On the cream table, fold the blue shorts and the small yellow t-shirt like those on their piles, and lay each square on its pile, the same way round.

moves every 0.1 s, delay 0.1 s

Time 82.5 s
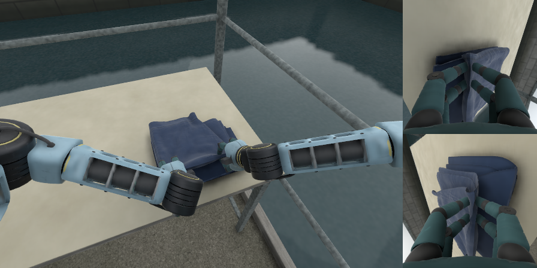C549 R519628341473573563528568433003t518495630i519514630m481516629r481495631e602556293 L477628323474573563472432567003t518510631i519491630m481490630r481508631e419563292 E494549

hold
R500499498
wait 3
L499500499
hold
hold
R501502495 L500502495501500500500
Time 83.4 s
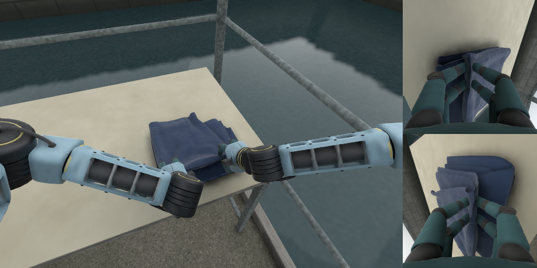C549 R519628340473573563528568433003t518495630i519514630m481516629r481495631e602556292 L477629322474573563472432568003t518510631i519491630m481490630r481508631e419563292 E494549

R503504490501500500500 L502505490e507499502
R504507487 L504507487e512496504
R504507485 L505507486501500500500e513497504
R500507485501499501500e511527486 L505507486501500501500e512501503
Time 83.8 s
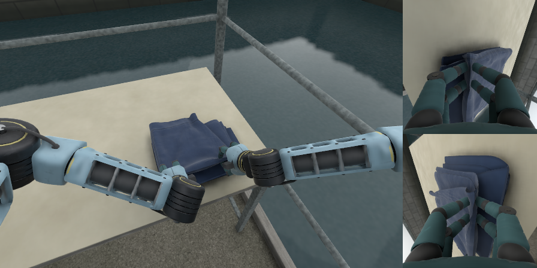C549 R520630338473573563528569433003t518495630i519514630m481516629r481495631e603557292 L477630320474573563472431567003t518510631i519491630m481490630r481508631e421562292 E494549

R503506486e516542475 L504506487e509504501
R505504491500500500500e515538475 L503504490501499500500
Re509521484 L501502494
hold
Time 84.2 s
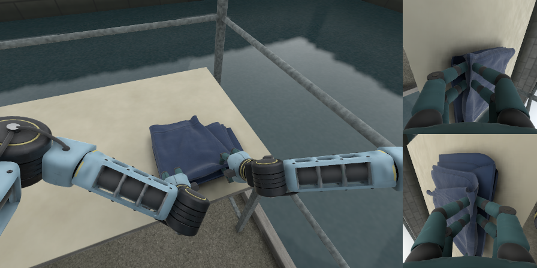C549 R521632334472573563528569433003t518495630i519514630m481516629r481495631e607567286 L479632316473572564472431567003t518510631i519491630m481490630r481508631e424563293 E494549

L499500499500500500500
L499500499
hold
Rt500515491i500474486m500474488r500527481 Lt500481490i500527484m500525486r500474483
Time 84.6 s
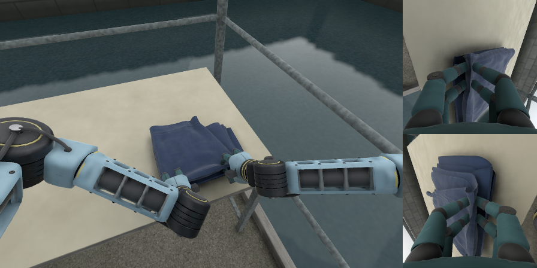C549 R522632334473573563528569433003t518495630i519514630m481516629r481495631e608569284 L479633316473572564472431566003t518510631i519491630m481490630r481508631e425563293 E494549

Rt500502497i500488494m500487495r500509492 Lt500494496i500511494m500510495r500490493
Rt500485501i500505500m500504501r500487499 Lt500510500i500491500m500491501r500510500
Rt501480502i500512501m500510502r500479500 Lt500516500i500483501m500484501r500517500
Rt501480501i500515502m500512502r500478500 Lt500517501i500481502m500482502r500518501
Rm500510502 Lt500511501i500486501m500487501
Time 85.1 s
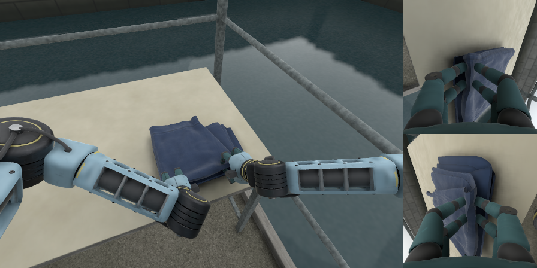C549 R522632334473573563528569433023t518480631i519519630m481520630r481483631e608569284 L479633316473572564472431566022t518520631i519482630m481481630r481518631e425564293 E494549

Rt500496500i500505501m500504501r500494500 Lt500503500i500494500m500495500r500506500
Rt500501500i500501500m500501500 Lr500501500
Rm500499500r500502501
Rr500502500 Lm500497501
Rr500501500 Li500497501
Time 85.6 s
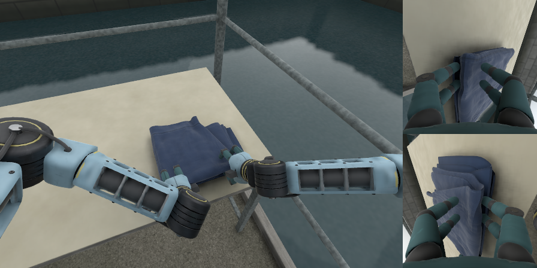C549 R522632334473573563528569433036t519474631i519527631m481526631r481473631e608569284 L479633316473572564472431566036t518527631i519475631m481475630r481527631e425563294 E494549

R500499499
hold
L500500499m500496501
R500499498
L499499498
L499499498i500501500
R500498498 L500499497m500499500
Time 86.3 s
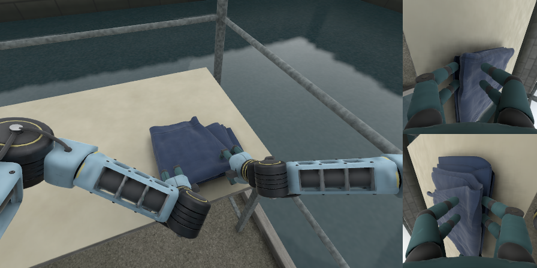C549 R522632334473573563528569433036t519474631i519526631m481526631r481474631e608569284 L479633316473572564472431566038t518527631i519473631m481473631r481526631e425564294 E494549

R500498497 Lm500501500
R500498497 L501499497m500502499e504494502
R500499497 L500498497e505492502
R500499497 L500498496e506489503
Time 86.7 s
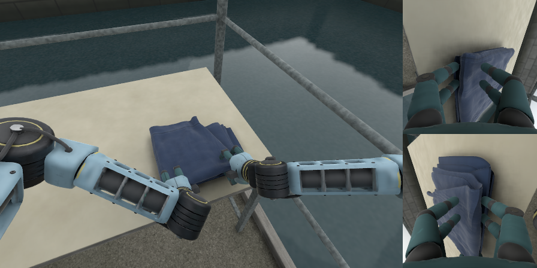C549 R522632333473573563528569433036t519474631i519526631m481526631r481474631e608569284 L479632315473572564472431566037t518527631i519473631m481472631r481526631e425563294 E494549

R501499497 L500498497m500501500e505492502
hold
R500498498
hold
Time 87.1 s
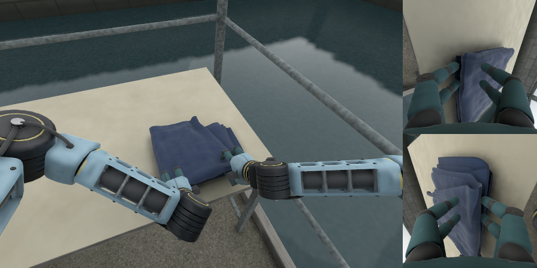C549 R523632333473573563528569433036t519474631i519526631m481526631r481474631e609569283 L479632314473572564472431566037t518527631i519473631m481474631r481526631e427560294 E494549

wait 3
R499500499
hold
R501498494500500499500 L501498495
R504494486499500499500 L504494487499500499500
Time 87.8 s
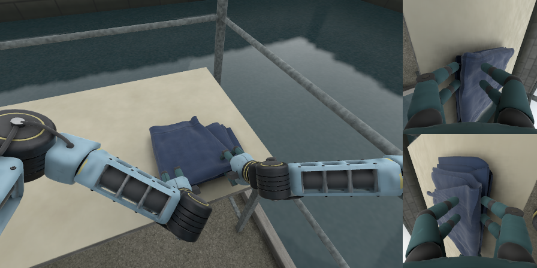C549 R523632332473573563528569433036t519474631i519526631m481526631r481474631e609569283 L479632314473572564472431566037t518527631i519473631m481474631r481526631e427560294 E494549

R505487483495500498500 L505487483495501499500
R505478486491500496500 L502479484491502498500
R503471493487500494500 L496472489486504497500
R501467499484500493500 L487468493483505496500
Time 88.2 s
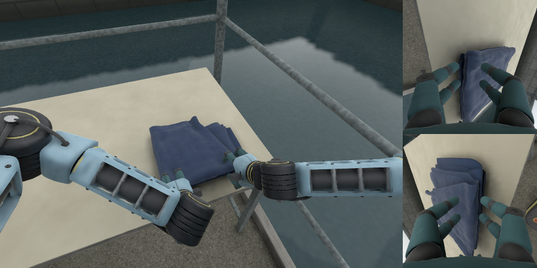C549 R524627328475577559530564429036t519474631i519526631m481526631r481474631e610567282 L481627310475576560472435571037t518527631i519473631m481474631r481526631e426559295 E494549

R499466502483500493500 L480466495481505495500
R498466503482500492500 L475466495481505495500
R498468502483500493500 L473468495481506496500
R499471501484500493500 L472471496483507496500
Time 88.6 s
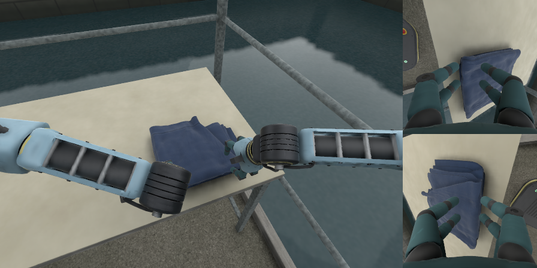C549 R525617328482589542535546418036t519474631i519526631m481526631r481474631e609560285 L475617307483589543473454585037t518527631i519473631m481474631r481526631e412552290 E494549

R499474501486500494500 L470474498485508497500
R500476501487500494500 L467476500486508497500
R500477500488500495500 L463478503487508497500
R501479500489500495500 L460479506487508497500
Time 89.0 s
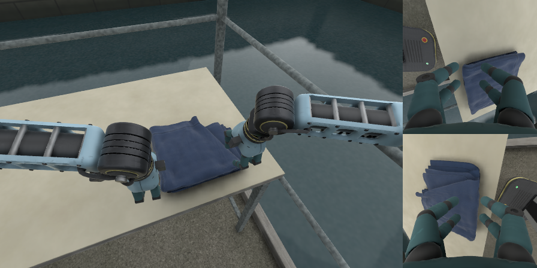C549 R525607328489596525537527411036t519474631i519526631m481526631r481474631e604554291 L463607307491596526481473594037t518527631i519473631m481474631r481526631e394547278 E494549

R500480500489500495500 L457480510488508497500
R501482499488500495500e487488510 L454482512488508497500e473496466
R501483499488500495500 L450484515488508497500e477498468
R502485499488500495500 L447486516488508497500e482499472
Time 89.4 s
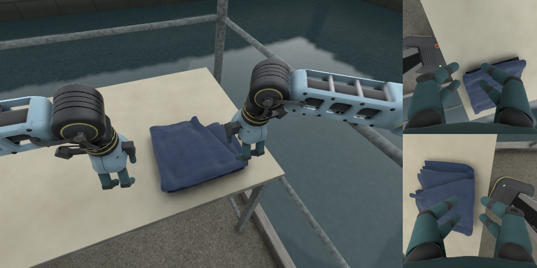C549 R526602328494599514539515409036t519474631i519526631m481526631r481474631e601552294 L450602310496599514489486598037t518527631i519473631m481474631r481526631e386546268 E494549

R502487499490500496500 L450488516489508498500
R502491498492500496500 L458491513491507498500
R501494498494500497500 L471494509494505499500
R501497498 L484497504
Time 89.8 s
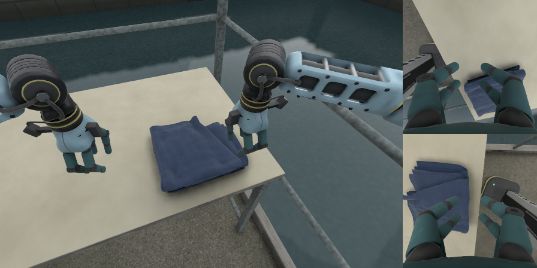C549 R526597328499600502539502408036t519474631i519526631m481526631r481474631e598549296 L434598315500600501497499600037t518527631i519473631m481474631r481526631e381546260 E494549

L494498501
hold
hold
hold
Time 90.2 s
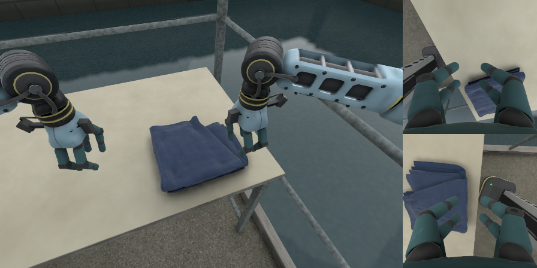C549 R526597327500600500539500408036t519474631i519526631m481526631r481474631e596548297 L432597315500600500498500600037t518527631i519473631m481474631r481526631e380546259 E494549

hold
hold
R501500499 L501500499
R501501500 L501500500
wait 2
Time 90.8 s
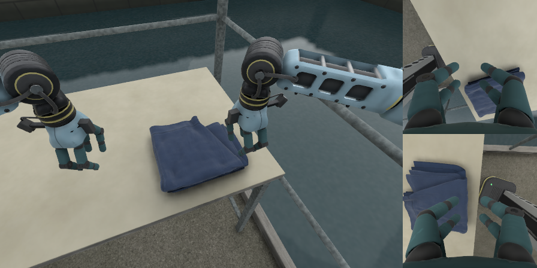C549 R527597328500600500539500408036t519474631i519526631m481526631r481474631e596548297 L432597316500600500498500600037t518527631i519473631m481474631r481526631e380546259 E494549

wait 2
B500501500
B500505501
B500510502
B499516503
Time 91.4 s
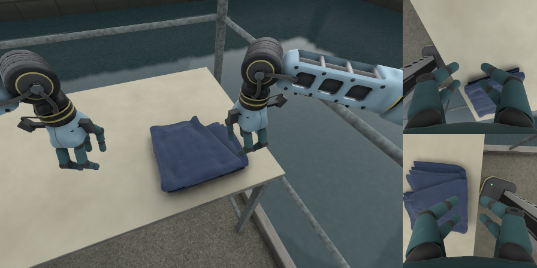C549 R526597328500600500539500408036t519474631i519526631m481526631r481474631e596548297 L432597316500600500498500600037t518527631i519473631m481474631r481526631e380546259 E494549

B499521504
R498499498 B498527505
L499500498 B498532506
B498537507
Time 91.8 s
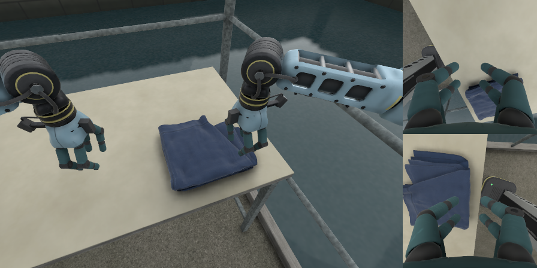C549 R526597328500600500539500408036t519474631i519526631m481526631r481474631e596548297 L432597316500600500498500600037t518527631i519473631m481474631r481526631e380546259 E494549

B498541508
B498546509
B497551509
B497555510
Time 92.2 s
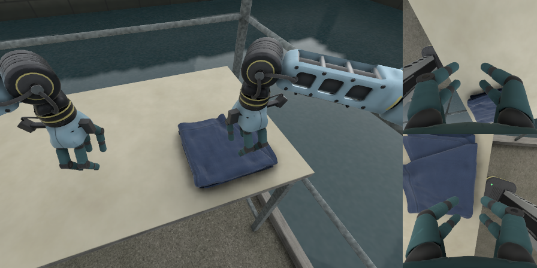C549 R526597328500600500539500408036t519474631i519526631m481526631r481474631e596548297 L432597316500600500498500600037t518527631i519473631m481474631r481526631e380546259 E494549

B496558511
B497561512
B496564512
B496567513
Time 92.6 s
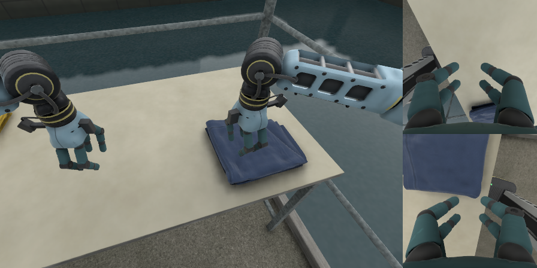C549 R527597328500600500539500408036t519474631i519526631m481526631r481474631e596548297 L432597316500600500498500600037t518527631i519473631m481474631r481526631e380546259 E494549

B496570513
B496572513
B496573514
B495573514
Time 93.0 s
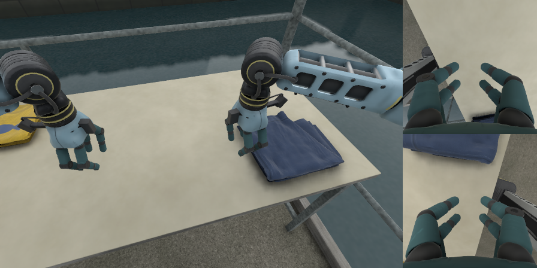C549 R527597328500600500539500408036t519474631i519526631m481526631r481474631e596548297 L432597316500600500498500600037t518527631i519473631m481474631r481526631e380546259 E494549

B496574514
B496575514
B496575514
B495574514
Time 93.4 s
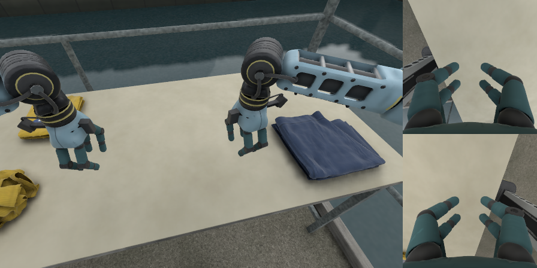C549 R527597328500600500539500408036t519474631i519526631m481526631r481474631e596548297 L432597316500600500498500600037t518527631i519473631m481474631r481526631e380546259 E494549

B495573514
B496571514
B496569513
B496567512
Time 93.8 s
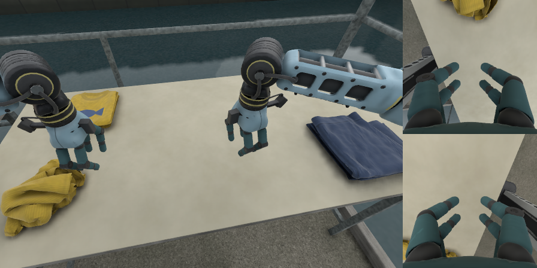C549 R527597328500600500539500408036t519474631i519526631m481526631r481474631e597548297 L432597316500600500498500600037t518527631i519473631m481474631r481526631e381546259 E494549

B496565512
B497562512
B497558511
B497554510
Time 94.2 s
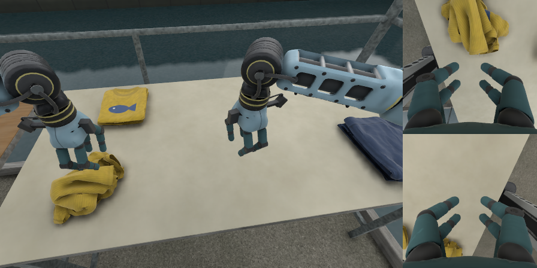C549 R527597328500600500539500408036t519474631i519526631m481526631r481474631e597548297 L432597316500600500498500600037t518527631i519473631m481474631r481526631e381546259 E494549

B497550510
B497547509
B497542508
L501499499 B498537507
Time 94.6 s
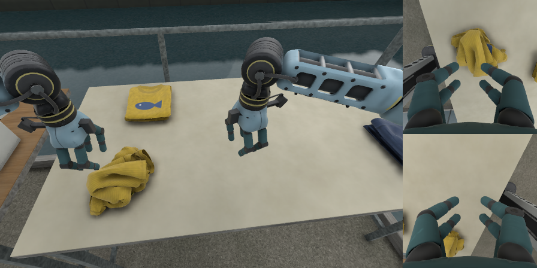C549 R527597328500600500539500408036t519474631i519526631m481526631r481474631e597548297 L432597316500600500498500600037t518527631i519473631m481474631r481526631e381546259 E494549

B499532506
B499527505
B499521504
B499516503
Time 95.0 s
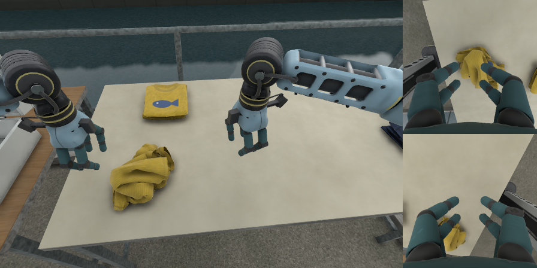C549 R527597328500600500539500408036t519474631i519526631m481526631r481474631e597548297 L432597316500600500498500600037t518527631i519473631m481474631r481526631e381546259 E494549

B499511502
hold
hold
hold
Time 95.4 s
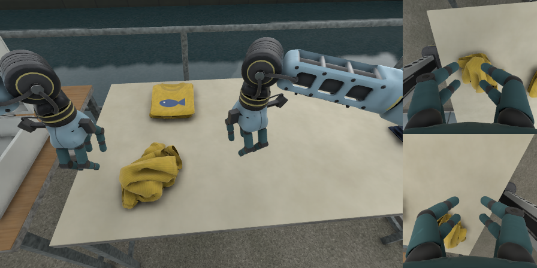C549 R527597328501600500539500408036t519474631i519526631m481526631r481474631e597548297 L432597316500600500498500600037t518527631i519473631m481474631r481526631e381546259 E494549

hold
hold
hold
hold
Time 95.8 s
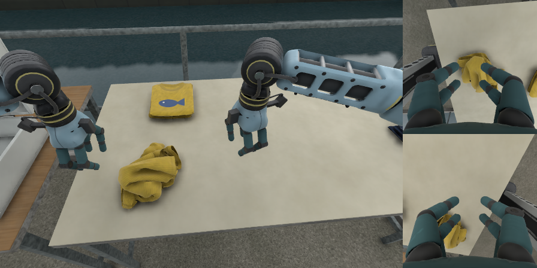C549 R527597328500600500539500408036t519474631i519526631m481526631r481474631e596548297 L432597316500600500498500600037t518527631i519473631m481474631r481526631e380546259 E494549

hold
hold
E505500
E521500
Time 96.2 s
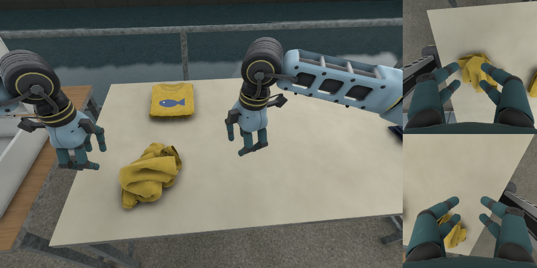C549 R527597328500600500539500408036t519474631i519526631m481526631r481474631e596548297 L432597316500600500498500600037t518527631i519473631m481474631r481526631e380546259 E494549

E541500
E550500
E539500
hold
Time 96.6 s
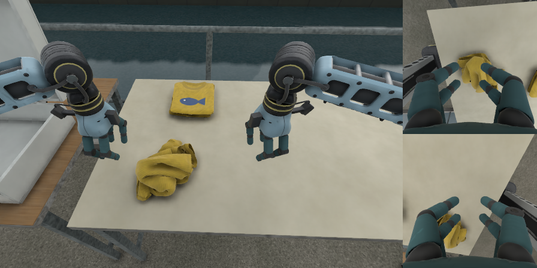C549 R543597322500600500523500403036t519474631i519526631m481526631r481474631e606548280 L447597326500600500515500599037t518527631i519473631m481474631r481526631e387546279 E504549

hold
hold
hold
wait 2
L501500497500504500500
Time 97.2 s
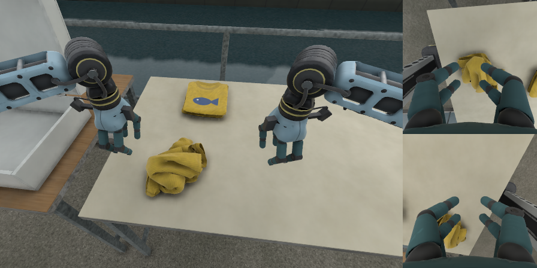C549 R545597320500600500520500402036t519474631i519526631m481526631r481474631e608548277 L450597327500600500518500598037t518527631i519473631m481474631r481526631e388546282 E506549

L501501496500508500500
L502503494500514500500
L503505492500518500500
L503508491500521500500
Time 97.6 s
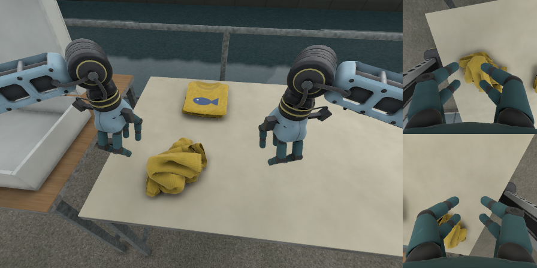C549 R545597320500600500520500402036t519474631i519526631m481526631r481474631e608548277 L451598326500600500528500596037t518527631i519473631m481474631r481526631e388546282 E506549

L504509490500522500500
L503511491500522500500
L504512491500522500500
L504513492500522500500
